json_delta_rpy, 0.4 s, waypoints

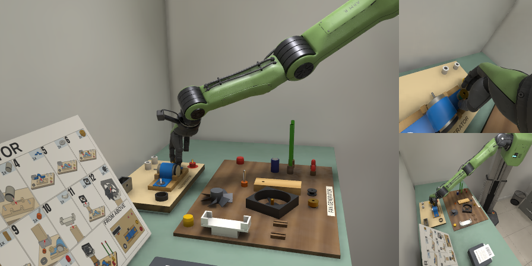R 379 -689 59, 9 -7 -99, -61 -79 0, 32, tips 14 22 124, 24 69 125, 6 70 125, -10 40 62. Base. Camera 1095 57 428, -71 -65 -27, -67 75 -3

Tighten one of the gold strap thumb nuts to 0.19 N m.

{"arm": {"position": {"x": 2.4, "y": -1.2, "z": 0.3}, "rotation": {"roll": 9.0, "pitch": 11.7, "yaw": 28.6}, "thumb": {"thumb_x": 0.3, "thumb_y": 0.3, "thumb_z": 0.0}, "index": {"index_x": 0.0, "index_y": 0.2, "index_z": 0.0}, "middle": {"middle_x": 0.0, "middle_y": 0.1, "middle_z": -0.4}, "ring": {"ring_x": 0.0, "ring_y": -0.4, "ring_z": 3.4}}, "base": {"forward": -0.1, "left": 0.0, "turn_left": 0.0}}
